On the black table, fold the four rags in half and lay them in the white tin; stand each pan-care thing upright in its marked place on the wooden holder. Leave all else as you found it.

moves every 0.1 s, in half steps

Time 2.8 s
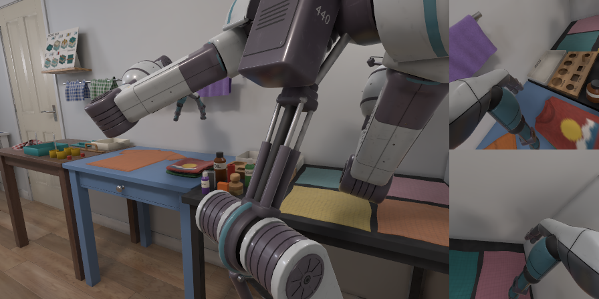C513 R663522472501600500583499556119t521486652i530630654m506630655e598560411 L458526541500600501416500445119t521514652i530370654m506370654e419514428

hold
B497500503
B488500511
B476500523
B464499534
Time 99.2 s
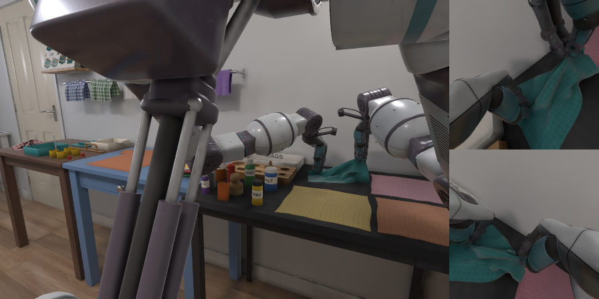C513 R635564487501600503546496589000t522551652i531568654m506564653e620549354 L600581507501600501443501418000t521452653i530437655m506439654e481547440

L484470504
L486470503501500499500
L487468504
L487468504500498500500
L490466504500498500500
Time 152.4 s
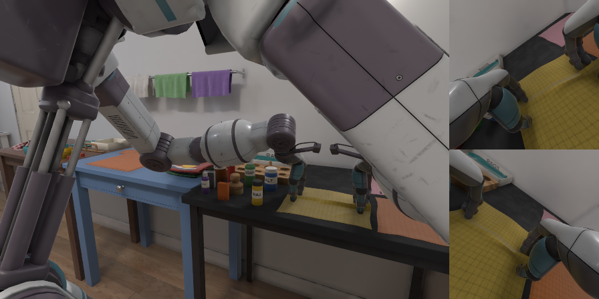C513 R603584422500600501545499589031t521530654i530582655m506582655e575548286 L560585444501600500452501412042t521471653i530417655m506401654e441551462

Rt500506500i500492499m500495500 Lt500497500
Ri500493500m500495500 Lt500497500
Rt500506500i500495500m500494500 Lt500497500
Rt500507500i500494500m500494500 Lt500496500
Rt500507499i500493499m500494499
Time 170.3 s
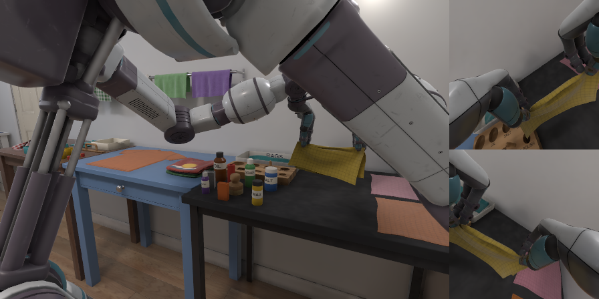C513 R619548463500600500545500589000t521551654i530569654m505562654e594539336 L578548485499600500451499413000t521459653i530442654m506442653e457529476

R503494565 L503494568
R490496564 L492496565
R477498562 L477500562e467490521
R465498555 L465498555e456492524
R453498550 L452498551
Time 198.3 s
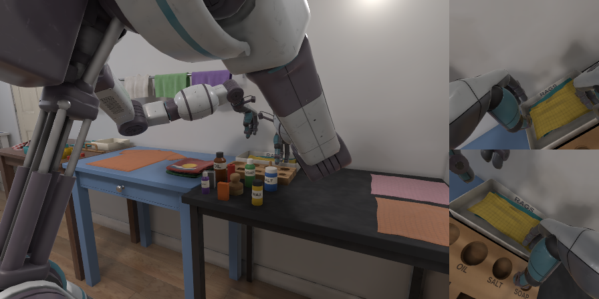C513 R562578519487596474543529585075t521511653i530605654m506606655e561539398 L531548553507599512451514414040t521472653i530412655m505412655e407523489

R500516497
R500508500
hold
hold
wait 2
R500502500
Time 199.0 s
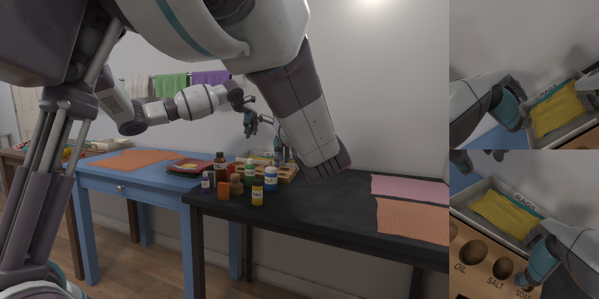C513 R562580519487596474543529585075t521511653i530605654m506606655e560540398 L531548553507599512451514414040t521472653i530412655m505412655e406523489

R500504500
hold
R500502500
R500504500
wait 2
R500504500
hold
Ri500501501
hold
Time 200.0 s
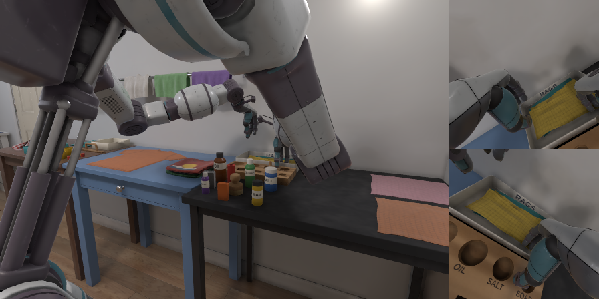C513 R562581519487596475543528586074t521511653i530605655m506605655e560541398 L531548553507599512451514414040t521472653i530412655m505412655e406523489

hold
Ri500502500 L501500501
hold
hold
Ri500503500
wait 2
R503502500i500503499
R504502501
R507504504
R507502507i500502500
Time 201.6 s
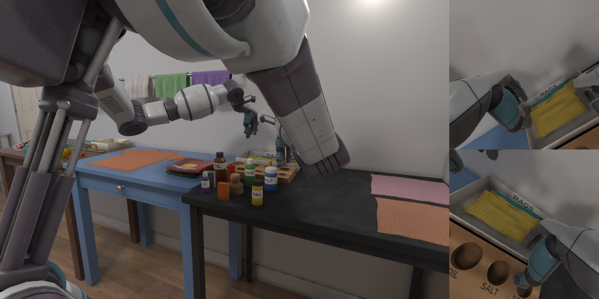C513 R565581521487596475543529586075t521511653i530606654m506605655e560539399 L531548553507599512451514414040t521472653i530412655m505412655e407523489

R507502507
R506502506i500502501m500501500
R507504504
R507504504
Ri500502500
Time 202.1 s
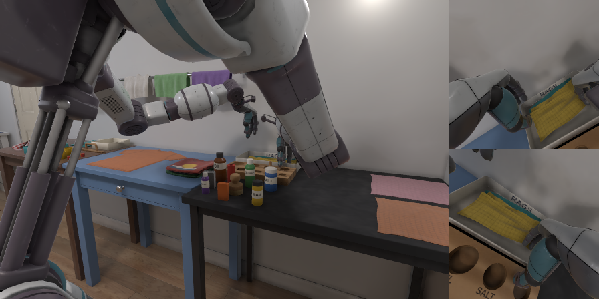C513 R566581522487596475543528586075t521511653i530605655m506606655e560538401 L531548553507599512451514414040t521472653i530412655m505412655e407523489

hold
R500504500
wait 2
R500494500
R500488500497502500500i500503499
R500478500i500501499
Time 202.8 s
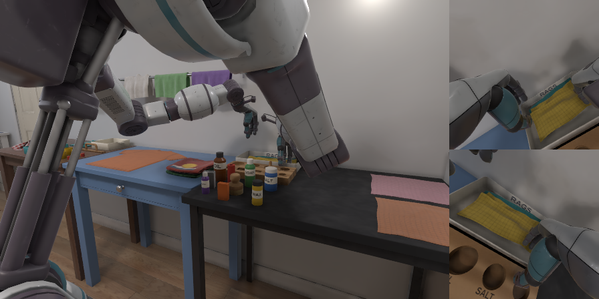C513 R566580523487596474544529585076t521511653i530607655m506606655e560537401 L531548553507599512451514414040t521472653i530412655m505412655e407523489

R500468500i500499500
R501456499i500498500
R503450497
R508450494503500497500i500499500
R516452490506500497500
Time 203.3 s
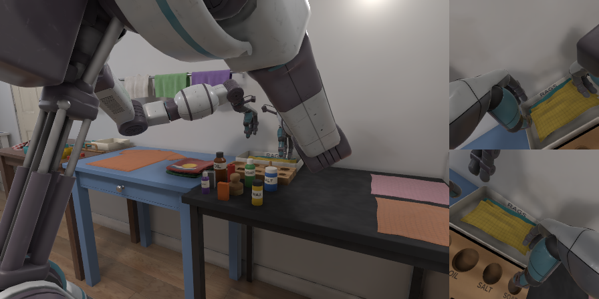C513 R567569522487596475544528585075t521511653i530606654m506606655e563534402 L531548553508599512451514414040t521472653i530412655m505412655e407523489

R521454487507500496500
R525458486511500494500
R528462483513500493500
R528466480513500493500
R528470483511500494500
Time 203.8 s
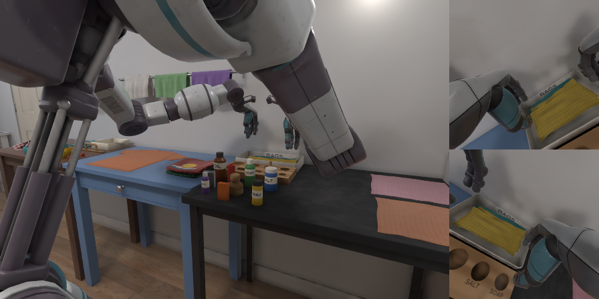C513 R574558518493599485546517587075t521511653i530606654m506606655e569536395 L531548553508599512451514414040t521472653i530412655m505412655e407523489

R521478487510500496500
R517484492507500496500
R510492493506500497500
R507496496
hold
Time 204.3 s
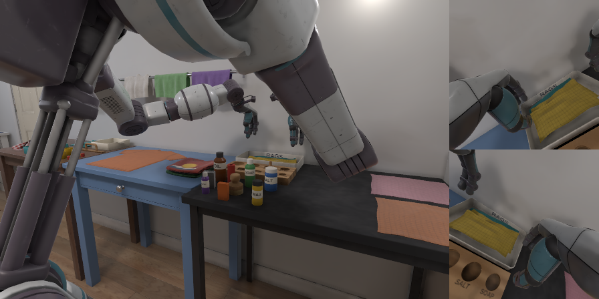C513 R578554516496600492546509588075t521511653i530606654m506606655e571537391 L531548553507599512451514414040t521472653i530412655m505412655e407523489

hold
hold
R511500494t501498500i500502500m500501500 L503500497
R524500487501500499500t501494500i500505500m500505500 L507500493t501504500i500496500m500496500
R540500477t500491500i500508500m500508500e525500472 L510500487499500501500t501507500i500493500m500493500
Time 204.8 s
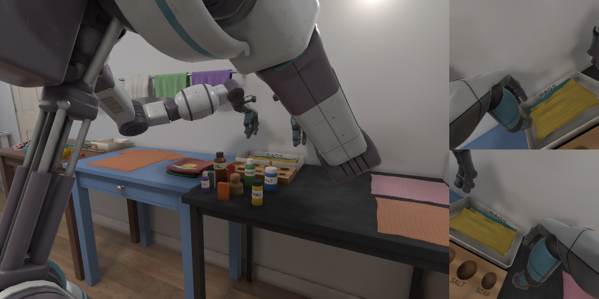C513 R581554515496600492546509588079t521509653i530608655m506608655e573537389 L532548553508599512451514414041t521473653i530411655m505411655e407523489

R549502470503498500500t500489500i500510500m500510500 L514500483t500509500i500491500m500491500
R566502462504498499500t500489500i500511500m500511500 L518500482497500503500t500507500
R576504458504500499500t500491500i500509500m500509500 L521500479
R582504455504500499500 L520500477497500503500
R581506453504500499500 L521500476497500503500
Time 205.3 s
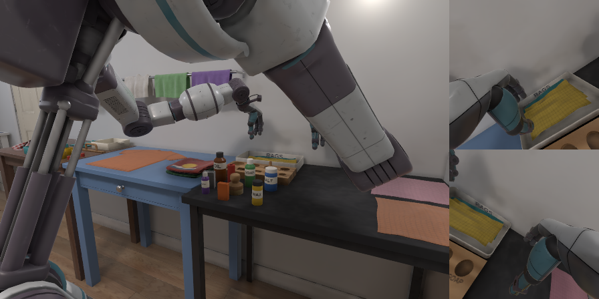C513 R600554504498600496545505589110t521493653i530623655m505623655e581538378 L537548547505599509451511414059t521482653i530402655m505402655e412523489

R582506455504500499500 L521500476496500501500
R579508455504500499500 L521500476496500501500
R581510453 L520500477497500503500
R579512455501500499500 L523500477497500503500
R582512455503500497500e527490453 L523500477497500503500e521494501
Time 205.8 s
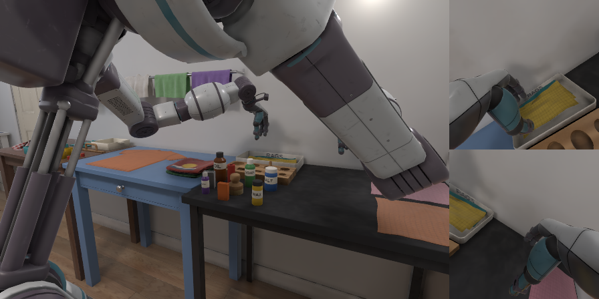C513 R622557492499600498545502589110t521493653i530623655m505623655e588537365 L542548540504600506450507413059t521482653i530402655m505402655e418524489

R579518455e525490452 L520500477497500503500
R581518453503500500500 L521498476496500501500
R578524456 L523500475496502501500
R575534459 L521500479497500503500
R568546460501500499500 L521500479497500503500
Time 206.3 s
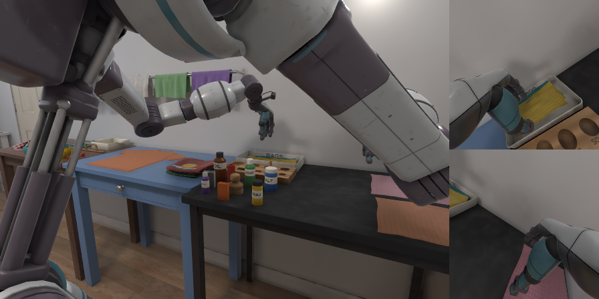C513 R642563481500600500545500589110t521493653i530623655m506623655e593535355 L548548534502600503450504413059t521482653i530402655m505402655e423524489

R558560465 L523502477
R551568469 L520500477497500503500
R533566482 L517500480497500503500
R516562493 L517500483
R504550499 L510500487497500500500
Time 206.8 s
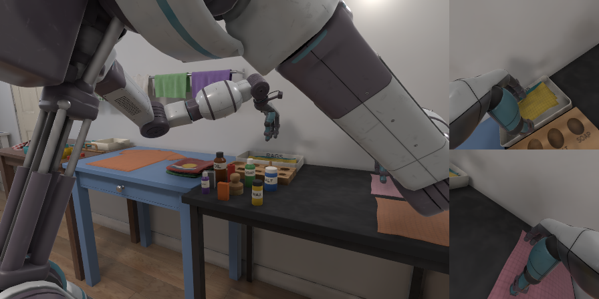C513 R652580475500600500545500589110t521493653i530623655m506623655e592538350 L553548529500600501450501413059t521482653i530402655m505402655e429524487

R503534500 L507498493
R500518500
hold
hold
hold
R500502500
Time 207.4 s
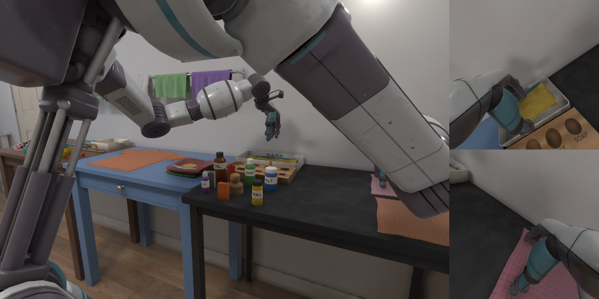C513 R652584475501600500545499589110t521493653i530623655m506623655e591539350 L553548528500600500450501413059t521482653i530402655m505402655e430524487

R500504500
R500506500
R500508500
R500508500
R500508500
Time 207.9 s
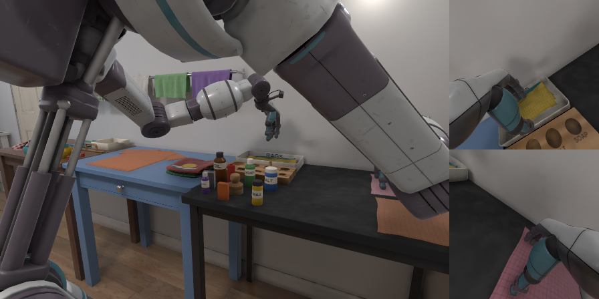C513 R652585475501600501545499589110t521493653i530623655m506623655e591540350 L553548528500600500450501413059t521482653i530402655m505402655e430524487

R499508499
R499508499
R500508500 L501502499
hold
R500508500m501500500
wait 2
R499508501
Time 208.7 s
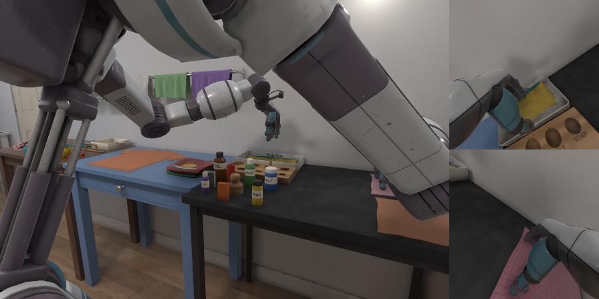C513 R652585475501600501545499589110t521493653i530623655m506623654e591540350 L553548528500600500450501413059t521482653i530402655m505402655e430525487

R494508503
R487508507m500500501
R482508510
R473508513
R467508516t502500500m502500501
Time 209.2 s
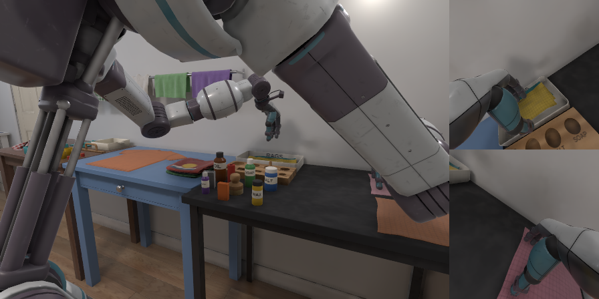C513 R649585477502600501546498589111t520493653i530623655m504624654e590541350 L553548528500600500450501413059t521482653i530402655m505402655e430525487

R465508518
R465508518m503499501
R465508518t503501500
R466508517m504498500
R465508518
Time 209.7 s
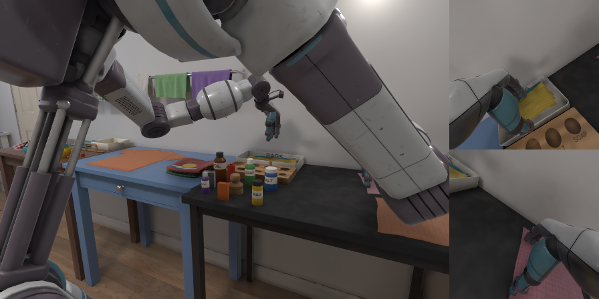C513 R641585481502600501546498589110t522493653i530623655m506624655e587543352 L553548528500600500450501413059t521482653i530402655m505402655e430525487

R465508518
R465508518
R466508517
R466508517
R466508517
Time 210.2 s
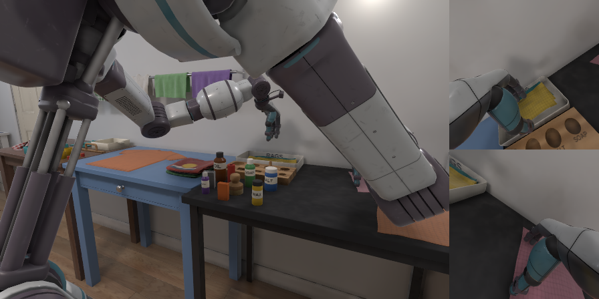C513 R633585485501600501546498589110t522493653i530623655m506623654e585545354 L553548528500600500450501413059t521482653i530402655m505402655e430525487

R463508517
R463508517m501499501
R465508518
R466508517
R463510517
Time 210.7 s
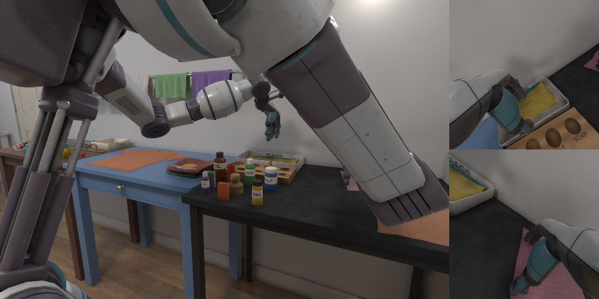C513 R625585489501600501546498589110t522493653i530623655m506624655e582547357 L553548528500600500450501413059t521482653i530402655m505402655e430525487

R463510517t501500501
R465508518
R465508518t499500500
R465508518
R465508516m503498500
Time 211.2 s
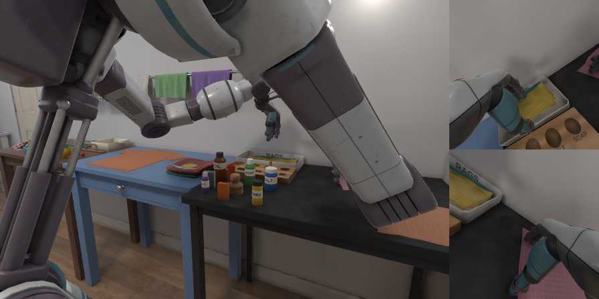C513 R617585493502600501546498589110t522493653i530623655m505624655e579549359 L553548528500600500450501413059t521482653i530402655m505402655e430525487

R463508517
R465508518
R467508516
R472508514
R476508513
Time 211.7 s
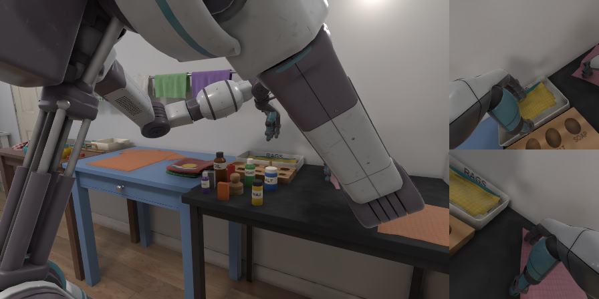C513 R610585497502600501546498589110t521493653i530623655m506623654e576550362 L553548528500600500450501413059t521482653i530402655m505402655e430525487

R480508508
R486508506
Rm502499501
hold
hold
R496500501t500503500i500496500m501496500 L507500499t500502500i500498500m501498500
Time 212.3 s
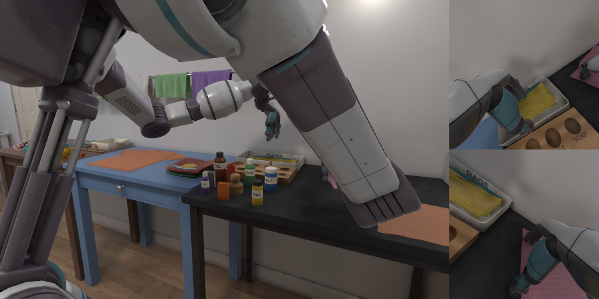C513 R608585498502600501546498589110t521493653i530623655m506623654e575551363 L553548528500600500450501413059t521482653i530402655m505402655e430525487

R496492501t500507500i500493500m500492500 L517500494499498501500i500497500
R499478501t500510500i500491500m500489500 L530500487499496501500
R503464500500498503500t500510500i500490500m499489500 L538500482500494500500
R511458497500496503500t500510500i500490500m500489500 L545502475501494501500e547494493
R523458494499494501500t500511500i500489500m500489500 L554502469501492501500
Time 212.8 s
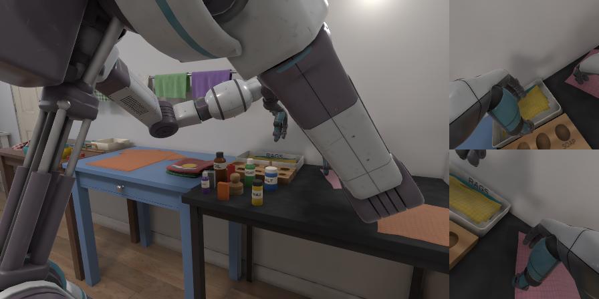C513 R609578497500600501544499590079t522507653i530607655m506607654e577549364 L563548523499600500454500411063t521484653i530400655m506400655e438524486

R535464493500492500500t500510500i500495500m500495500 L558500470500492500500
R545474492501492501500t500503500i500495500m500495500 L559502472500492500500
R551482489499492501500t500502500i500497500 L558504473500492500500
R554482489500492500500i500498500m500499500 L559506469500492500500
R554486489500492500500t500507500i500495500m500498500 L557510469500492500500e557492480
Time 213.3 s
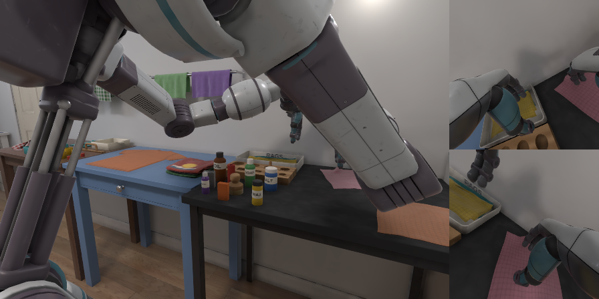C513 R621571495500600501537499593066t522514653i530601655m506601654e584543363 L578549515500600499461499408063t521484653i530400655m506400655e455523481

R555492487500492500500t500501500i500499500m500499500 L555512467503492500500
R555490487500492500500t500503500i500497500m500498500 L555514470503492500500
R554492489501492501500t500498500i500502500m500501500 L555518470501492499500
R555492487501492501500m500501500 L555520470501492499500
R555492487500492500500 L554522469501492499500
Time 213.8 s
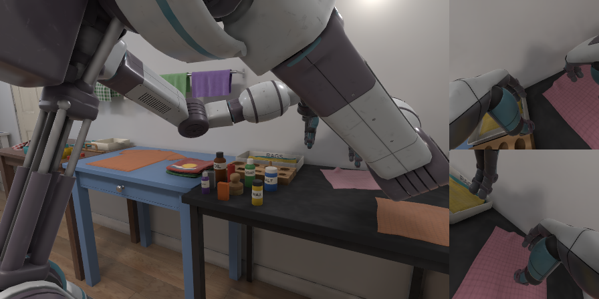C513 R636569492499600501530499595064t522516654i530600655m506600654e589537363 L593554508500600500468500405063t521484653i530400655m506400655e470522473

R555494487500492500500 L552522470503490500500
R554496489500492500500 L551526472503490500500e551488472
R555496490500492500500 L552528470501492499500e547472482
R555498490500492500500 L551530472501492499500e545460489
R555500490500492500500 L549530473501492499500e547454490
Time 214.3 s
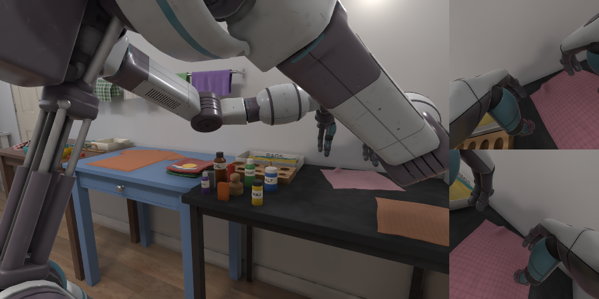C513 R651568489499600500522500597064t522516654i530600655m506600654e594530365 L607561500500600501476501403063t521484653i530400655m506400655e483516467

R554504489500492500500 L544536473500490500500e547458487
R547506490501492499500 L537534477500492500500e541464484
R538508493501494499500 L528530483500494500500e533472484
R527508496500496500500 L520524489501496499500e524480487
R520508497500496500500 L511518492499496499500e516488490
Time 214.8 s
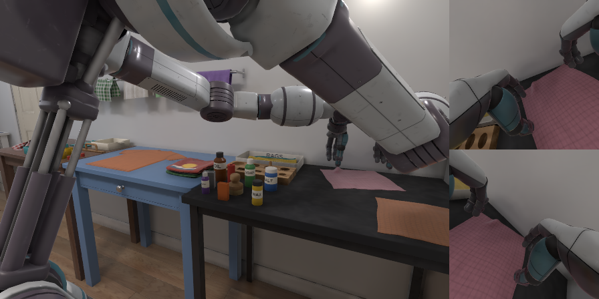C513 R661570487499600501517500599064t522516654i530600655m506600654e596525369 L614568496499600502482502402063t521484653i530400655m506400655e494508463

L506508497499498499500
L503502500
hold
hold
R500508500 L499510499e499498501
R500518500 L499520501e500496503
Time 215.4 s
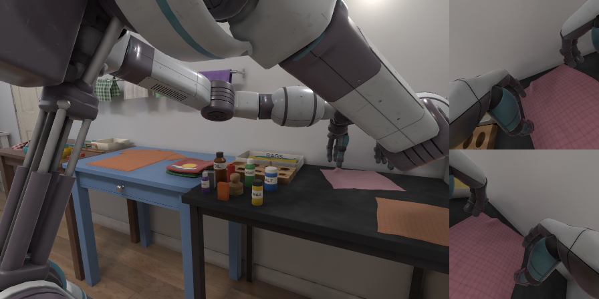C513 R662571487499600501516499599064t522516654i530600655m506600654e596524369 L615570495500600501483501402063t521484653i530400655m506400655e495507462

R499532501 L499532501e501494501
R499540501501500499500 L499540501e503494503
R496542501 L499544504501500499500e503494500
R494542500 L497544503e501504496
R497530503 L499534501e503508492
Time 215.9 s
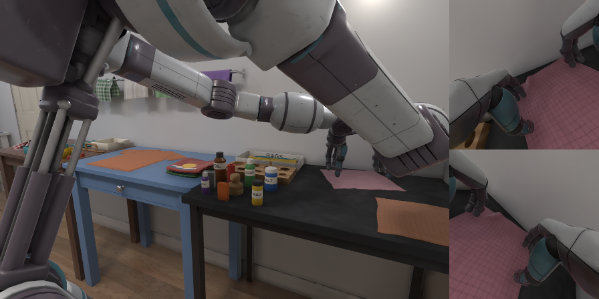C513 R661580487500600501516499599064t522516654i530600655m506600654e594527370 L615580496500600502483502402063t521484653i530400655m506400655e495506462

R500524500 L497528500
R500512500 L500514500
hold
hold
hold
hold
